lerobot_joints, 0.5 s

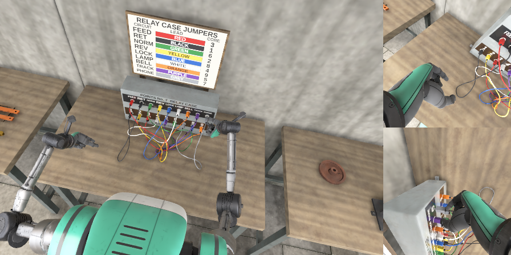R joints 62 12 -18 63 42 -83 140, 713 -128 1058, 63 72 -29, -7 -32 -95, 13, tips 15 28 125, 14 70 126, 7 43 68, -10 41 60, -22 40 56. L joints -5 62 24 112 72 -77 81, 461 386 1025, 24 -70 -67, -58 -66 48, 27, tips 15 -18 124, 15 -76 125, 6 -43 74, -10 -40 66, -22 -39 59. Torso joints 297. Base. Camera -89 -86 2055, 60 3 -80, 19 -98 11
{"right_j1.pos": 61.8, "right_j2.pos": 12.3, "right_j3.pos": -18.5, "right_j4.pos": 62.8, "right_j5.pos": 41.7, "right_j6.pos": -83.4, "right_j7.pos": 140.2, "right_grip.pos": 14, "right_thumb_x.pos": 14.8, "right_thumb_y.pos": 28.3, "right_thumb_z.pos": 124.6, "right_index_x.pos": 14.1, "right_index_y.pos": 69.7, "right_index_z.pos": 126.1, "right_middle_x.pos": 6.7, "right_middle_y.pos": 43.4, "right_middle_z.pos": 68.0, "right_ring_x.pos": -9.8, "right_ring_y.pos": 41.3, "right_ring_z.pos": 60.5, "right_little_x.pos": -22.1, "right_little_y.pos": 40.1, "right_little_z.pos": 55.5, "left_j1.pos": -5.3, "left_j2.pos": 61.6, "left_j3.pos": 23.9, "left_j4.pos": 112.4, "left_j5.pos": 71.6, "left_j6.pos": -77.5, "left_j7.pos": 80.9, "left_grip.pos": 28, "left_thumb_x.pos": 15.1, "left_thumb_y.pos": -17.7, "left_thumb_z.pos": 124.3, "left_index_x.pos": 15.3, "left_index_y.pos": -76.0, "left_index_z.pos": 125.5, "left_middle_x.pos": 6.4, "left_middle_y.pos": -43.3, "left_middle_z.pos": 74.1, "left_ring_x.pos": -10.0, "left_ring_y.pos": -40.3, "left_ring_z.pos": 65.7, "left_little_x.pos": -21.6, "left_little_y.pos": -39.1, "left_little_z.pos": 59.4, "t1.pos": 296.9, "forward.pos": 0.0, "left.pos": 0.0, "turn_left.pos": 0.0}

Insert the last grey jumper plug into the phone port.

{"right_j1.pos": 65.6, "right_j2.pos": 10.5, "right_j3.pos": -18.8, "right_j4.pos": 55.3, "right_j5.pos": 41.1, "right_j6.pos": -79.9, "right_j7.pos": 137.8, "right_grip.pos": 9, "right_thumb_x.pos": 15.0, "right_thumb_y.pos": 28.3, "right_thumb_z.pos": 124.7, "right_index_x.pos": 16.2, "right_index_y.pos": 60.6, "right_index_z.pos": 124.0, "right_middle_x.pos": 6.4, "right_middle_y.pos": 43.0, "right_middle_z.pos": 72.3, "right_ring_x.pos": -9.8, "right_ring_y.pos": 40.3, "right_ring_z.pos": 64.1, "right_little_x.pos": -20.9, "right_little_y.pos": 38.8, "right_little_z.pos": 58.5, "left_j1.pos": -4.3, "left_j2.pos": 62.2, "left_j3.pos": 22.5, "left_j4.pos": 111.6, "left_j5.pos": 71.8, "left_j6.pos": -77.0, "left_j7.pos": 80.9, "left_grip.pos": 28, "left_thumb_x.pos": 15.2, "left_thumb_y.pos": -17.6, "left_thumb_z.pos": 124.3, "left_index_x.pos": 15.1, "left_index_y.pos": -76.2, "left_index_z.pos": 124.8, "left_middle_x.pos": 6.5, "left_middle_y.pos": -43.4, "left_middle_z.pos": 73.6, "left_ring_x.pos": -10.0, "left_ring_y.pos": -40.3, "left_ring_z.pos": 65.8, "left_little_x.pos": -21.4, "left_little_y.pos": -39.1, "left_little_z.pos": 59.5, "t1.pos": 296.8, "forward.pos": 0.0, "left.pos": 0.0, "turn_left.pos": 0.0}
